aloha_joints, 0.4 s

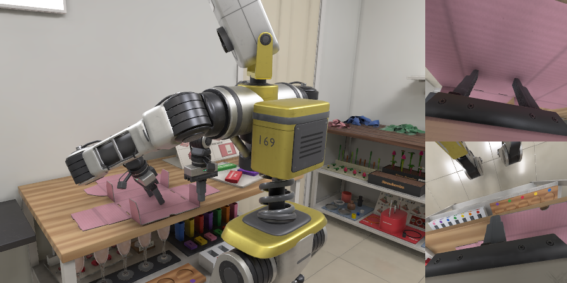R joints 92 16 -120 116 79 -62 107, 299 -33 44, -2 0 -100, 9 100 0, 0. L joints 58 31 -77 84 83 -64 -50, 456 55 18, -4 -45 -89, 100 -9 0, 75. Torso joints 434. Base. Camera -508 647 505, 72 -65 -24, -67 -74 1
[1.005, 0.545, -1.346, 1.472, 1.454, -1.119, -0.864, 0.69, 1.606, 0.272, -2.097, 2.021, 1.386, -1.087, 1.865, 0.00, 0.434, 0.000, 0.000, 0.000]

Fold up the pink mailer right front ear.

[0.987, 0.531, -1.360, 1.443, 1.439, -1.102, -0.877, 0.69, 1.652, 0.318, -2.034, 1.953, 1.533, -1.126, 1.702, 0.00, 0.433, 0.000, 0.000, 0.000]
